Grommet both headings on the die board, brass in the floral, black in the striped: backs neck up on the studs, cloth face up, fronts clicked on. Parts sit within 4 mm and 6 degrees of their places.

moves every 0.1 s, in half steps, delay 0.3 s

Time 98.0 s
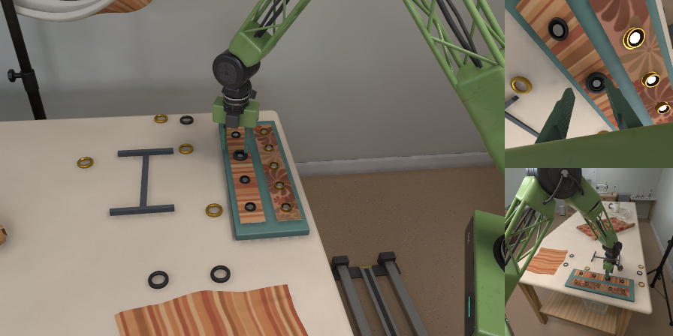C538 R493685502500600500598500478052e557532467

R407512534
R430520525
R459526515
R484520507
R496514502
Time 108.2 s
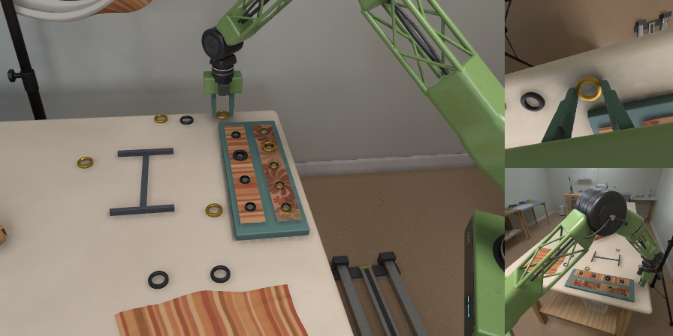C538 R485694556500600500599500513040e553556500

R571488439498500499500
R574494436
R572498438
R571502439
R559506450
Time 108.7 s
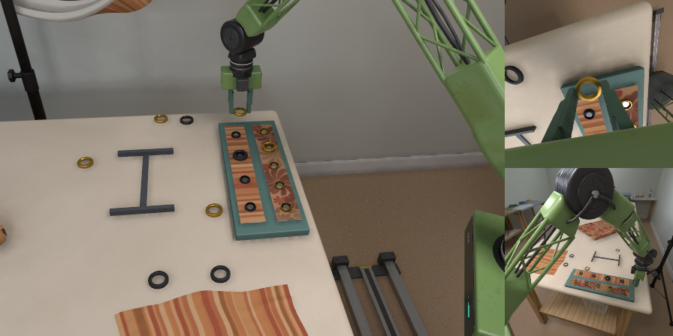C538 R500684543499600500599501513040e563541491

R542508465
R524510481
R509510492
R501510498
R499508502
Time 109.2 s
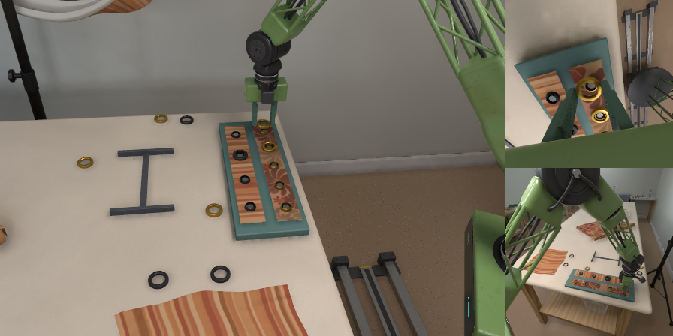C538 R516685530500600500599500513040e571531484

hold
hold
hold
R500504500
R498508499
R498510499
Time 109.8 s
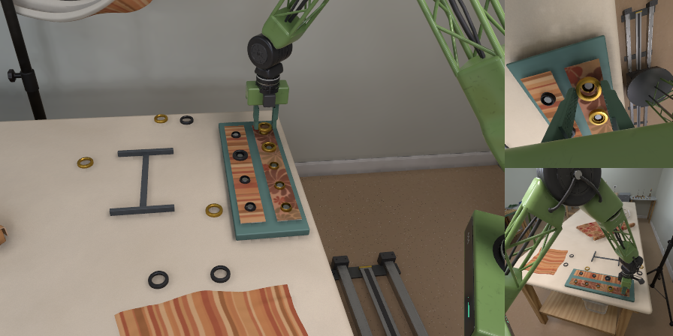C538 R516687530500600500599500513040e570532485

R500512500
R502512501
R500510500
hold
R500502500
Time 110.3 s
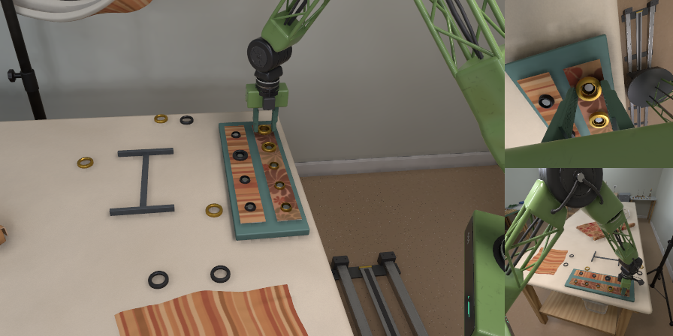C538 R516690530500600500599500513040e569533486

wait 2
R500500500500500500511
R500498500
hold
R499494502
R493482502
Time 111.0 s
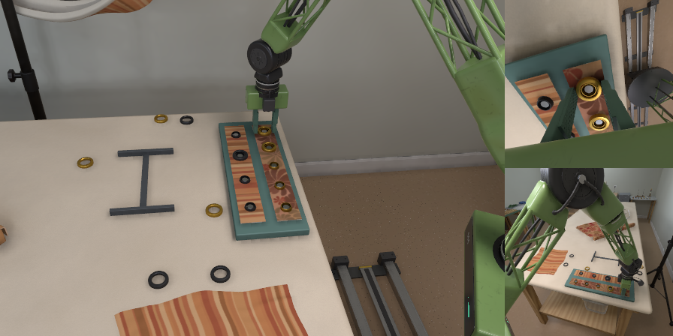C538 R516691530500600500599500513047e568534486

R482470506
R452472517
R422482529
R405494536
R403498536
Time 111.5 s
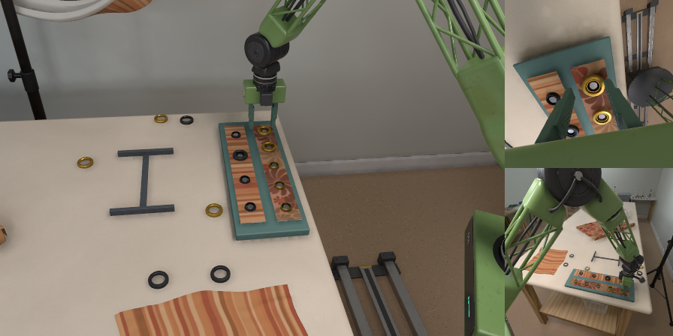C538 R513686531500600500599500513052e569532485

R400500536
R400500536
R401502538
R401502535
R404508535
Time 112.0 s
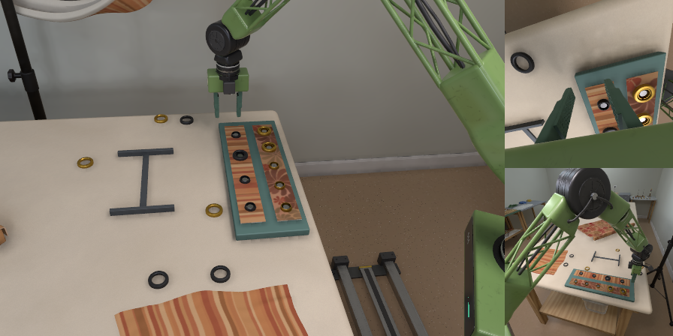C538 R487684541500600500599500513052e558543488

R411512533
R434520526
R462524515
R485520506
R494514501
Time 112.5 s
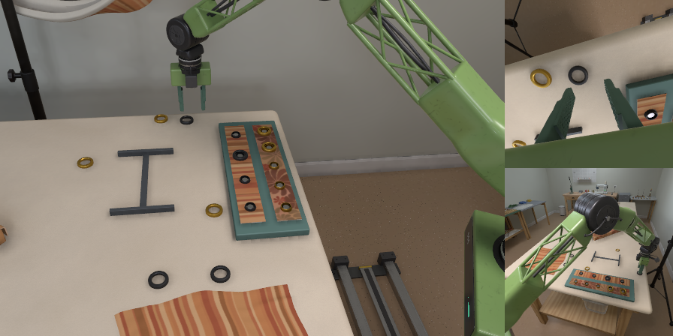C538 R461686550500600500599500513052e543561493

R500508500
R500504500
hold
hold
R500510500
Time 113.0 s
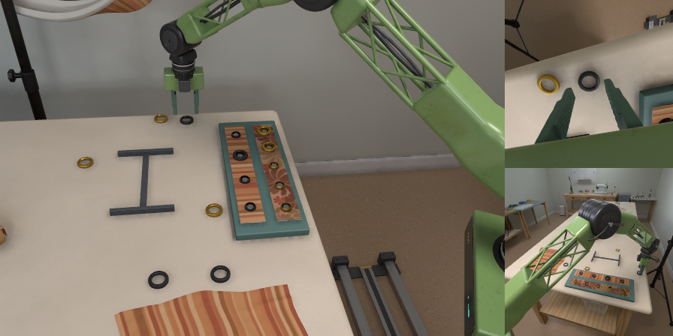C538 R458690551500600500599500513052e539567495

R502522501
R502526501
R500522500
R500518500
R500516500
hold
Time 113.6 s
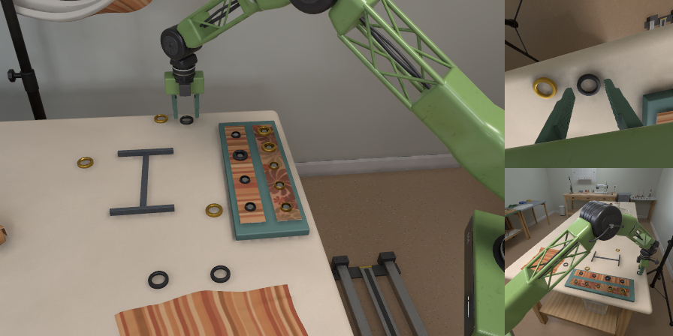C538 R458694551500600500599500513052e538569495

hold
hold
R500502500500500500482
hold
hold
hold
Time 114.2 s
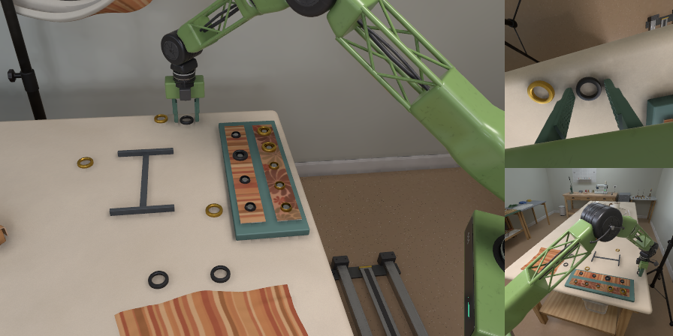C538 R458697551500600500599500513052e537571496

hold
R500500500500500500492
R500490500
R500470500
R513452490
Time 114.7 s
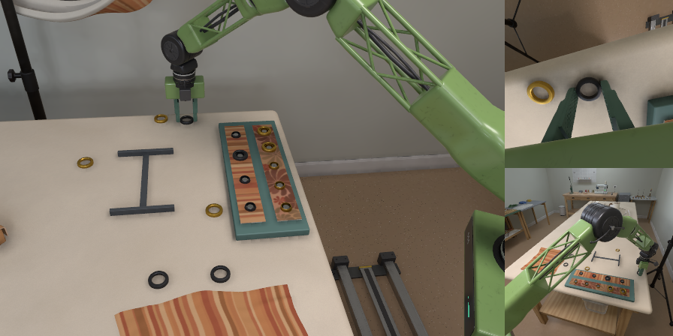C538 R458697551500600500599500513040e537571496

R534442474
R559448458
R576470446
R584488442
R587496439
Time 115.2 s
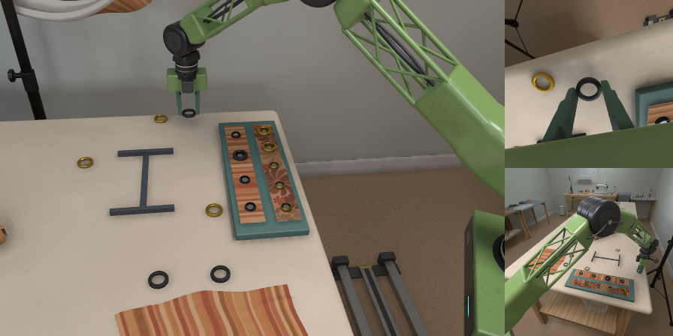C538 R461688549500600500599500513040e542563493

R587500439
R583502441
R569506451
R551508464
R528512479
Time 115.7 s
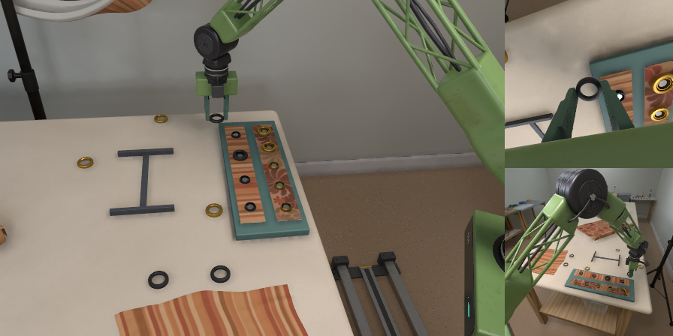C538 R484684533499600500599501513040e555543484

R512512492
R501510498
R499506502
hold
hold
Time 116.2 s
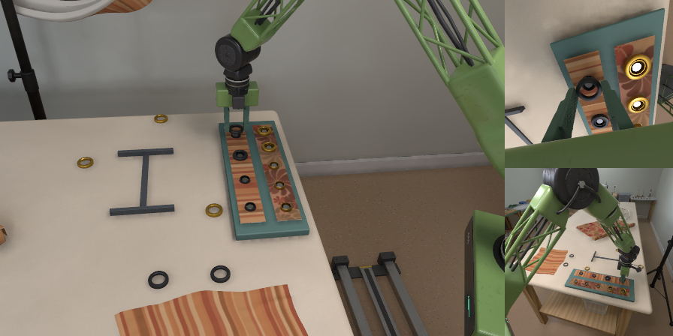C538 R496686524500600500599500513040e559537480

hold
R500504500
R499508502
R499512502
R500512500
R500510500
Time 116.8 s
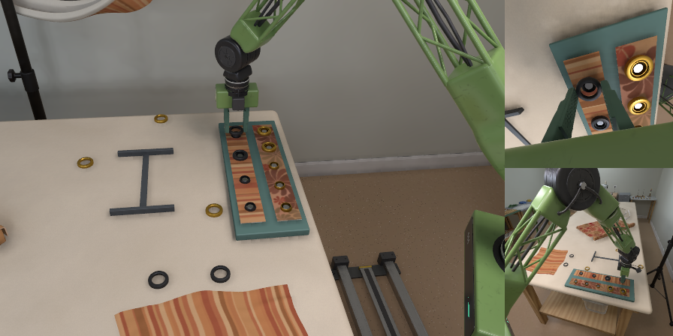C538 R496687524500600500599500513040e559538481

R500508500
R500506500
hold
hold
R500500500500500500512
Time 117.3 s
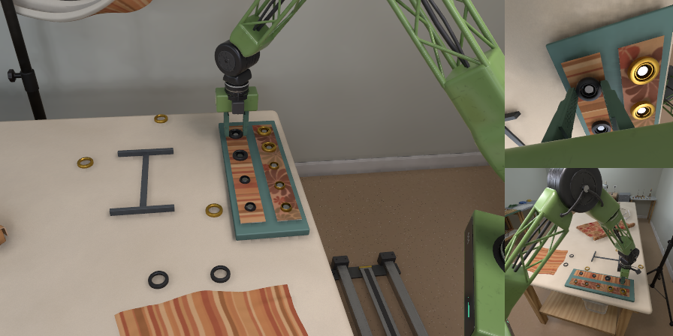C538 R496690525500600500599500513040e557539482

hold
R500498500
R497492500
R492480504
R482470509
R454474521
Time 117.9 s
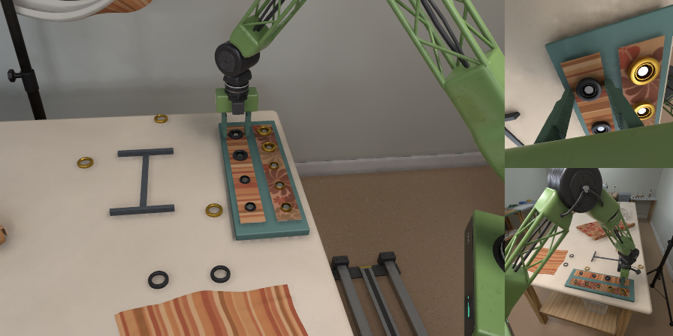C538 R496690525500600500599500513052e557539482

R423484537
R405494546
R405498546
R404500547
R401502548
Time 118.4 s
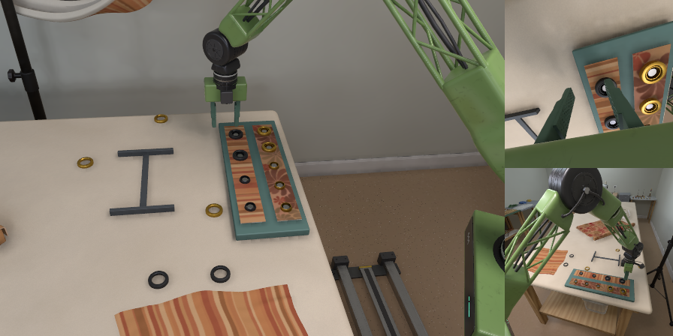C538 R485684529500600500599500513052e555542482

R402502546
R403502545
R405508546
R413514542
R435522532
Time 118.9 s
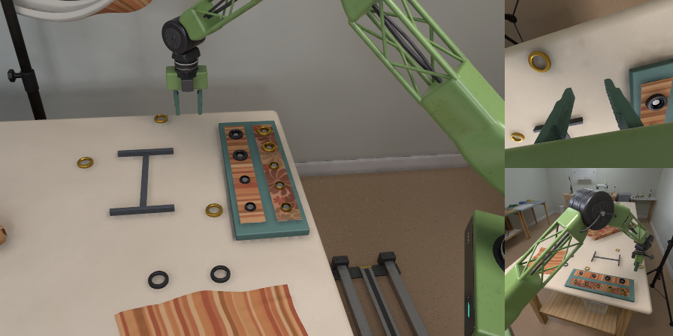C538 R458684542501600499599500513052e541560489

R462524518
R482520509
R495514503
R500506500
R503504500
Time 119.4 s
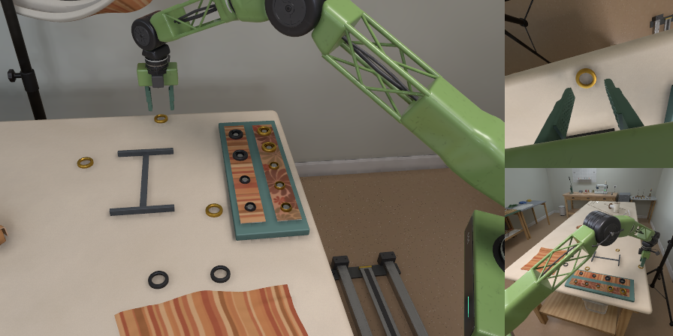C538 R439688552500600500599500513052e529582494

R500502500
hold
hold
hold
R500510500
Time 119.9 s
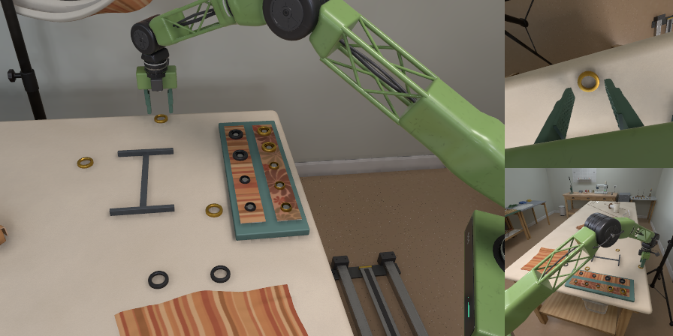C538 R438690552500600500599500513052e528583495

R499520502
R499526502
R500524500
R500520500
R500516500
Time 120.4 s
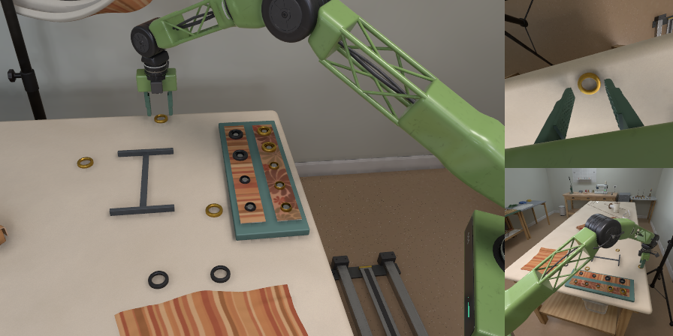C538 R438693552500600500599500513052e528584495

hold
hold
hold
hold
R500500500500500500482
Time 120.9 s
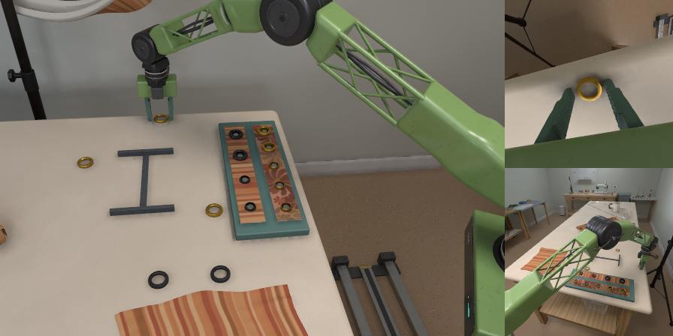C538 R438697552500600500599500513052e527587496

hold
hold
hold
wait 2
R500498500500500500492
R500482500
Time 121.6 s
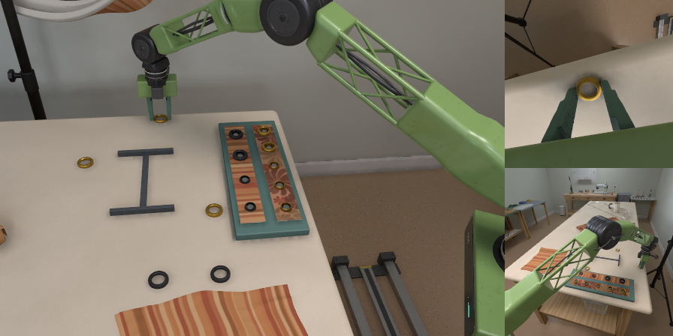C538 R438697552500600500599500513041e527586495

R504464498
R524446484
R544442466
R565454450
R578480443
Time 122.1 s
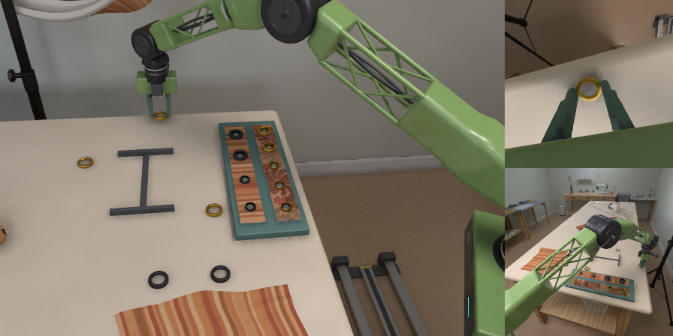C538 R438693552500600500599500513040e528584495

R584494440
R584498437
R584500437
R586500437
R586500437
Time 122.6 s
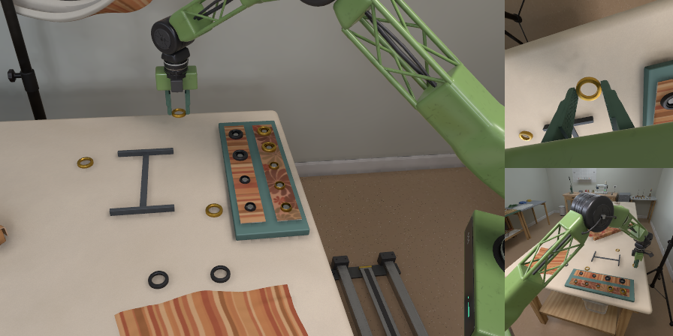C538 R456684539499600500599501513040e540560486

R584500437
R584500437
R584498437
R584498437
R584500437
